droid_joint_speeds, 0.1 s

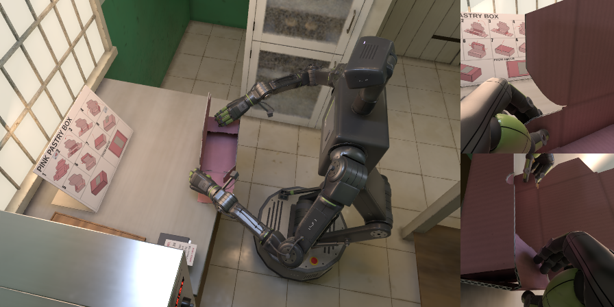R joints 22 46 -38 116 39 -38 -29, 505 -146 862, 64 -1 -76, 33 91 26, 37, tips 16 28 124, 20 85 126, 4 75 124, -12 88 122, -27 90 109. L joints 22 42 -39 95 60 -14 25, 550 133 839, 30 -69 -66, -90 1 -43, 0, tips 15 -39 124, 20 -54 126, 4 -50 125, -13 -46 121, -28 -49 110. Torso joints 402. Base. Camera 322 848 2075, 8 -56 -83, -98 -21 4

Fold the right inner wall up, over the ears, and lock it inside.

[0.39, 0.27, -0.47, -0.31, 1.03, 0.62, -0.87, 0.36, 0.000, 0.000, 0.000, 0.000, 0.000, 0.000, 0.000, 0.000, 0.000, 0.000, -0.012, 0.004, 0.000, -0.009, -0.001, 0.00, 0.01, 0.00, 0.00, 0.01, 0.01, 0.00, 1.00, 0.000, 0.000, 0.000, 0.000, 0.000, 0.000, 0.000, 0.000, 0.000, 0.000, 0.000, 0.000, 0.000, 0.000, 0.000, 0.000, 0.000, 0.000, 0.00]
